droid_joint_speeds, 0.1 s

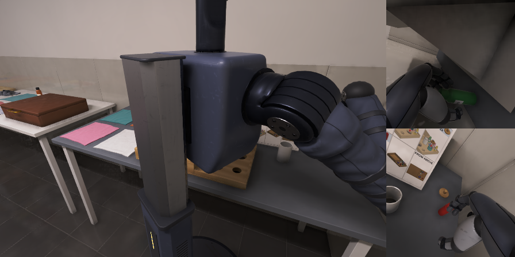R joints 37 37 -27 119 42 -92 25, 524 -188 188, 0 0 -100, 95 30 0, 54, tips 15 12 124, 24 82 126, 7 81 126, -10 41 66, -22 39 60. L joints 51 34 -23 37 92 -74 -114, 680 362 61, 45 -12 -88, -11 98 -19, 50, tips 15 -14 124, 21 -79 125, 4 -79 125, -13 -80 122, -27 -82 109. Torso joints 717. Base. Camera -282 -368 534, 54 72 -43, 80 -61 -2

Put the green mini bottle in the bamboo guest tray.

[0.00, 0.00, 0.00, 0.00, 0.00, 0.00, 0.00, 0.43, 0.000, 0.000, 0.000, 0.000, 0.000, 0.000, 0.000, 0.000, 0.000, 0.000, 0.000, 0.000, 0.000, 0.000, 0.000, 0.03, -0.02, 0.00, -0.07, -0.01, 0.00, -0.04, 0.48, 0.000, 0.000, 0.000, 0.000, 0.000, 0.000, 0.000, 0.000, 0.000, 0.000, 0.000, 0.000, 0.000, 0.000, 0.000, 0.000, 0.000, 0.000, 0.00]
